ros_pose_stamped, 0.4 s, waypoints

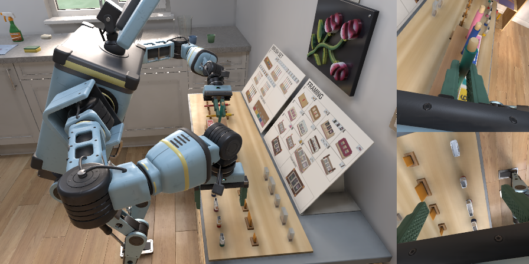R 411 -438 958, 0 1 -100, -100 1 0, 110. L 477 -8 988, 3 -85 -52, -99 -10 11, 13. Base. Camera 318 -989 1559, 6 83 -55, 100 -9 -2
right_pose: {position: {x: 0.4108, y: -0.4381, z: 0.9582}, orientation: {x: -0.703, y: 0.711, z: 0.006, w: 0.003}}
right_gripper: {position: 0.1100}
left_pose: {position: {x: 0.4768, y: -0.0076, z: 0.9881}, orientation: {x: 0.665, y: -0.565, z: 0.329, w: 0.360}}
left_gripper: {position: 0.0126}
base: {forward: 0.0000, left: 0.0000, turn_left: 0.000}

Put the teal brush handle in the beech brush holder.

right_pose: {position: {x: 0.4106, y: -0.4380, z: 0.9580}, orientation: {x: -0.703, y: 0.711, z: 0.006, w: 0.003}}
left_pose: {position: {x: 0.4711, y: -0.0484, z: 0.9872}, orientation: {x: 0.596, y: -0.596, z: 0.379, w: 0.383}}
left_gripper: {position: 0.0000}
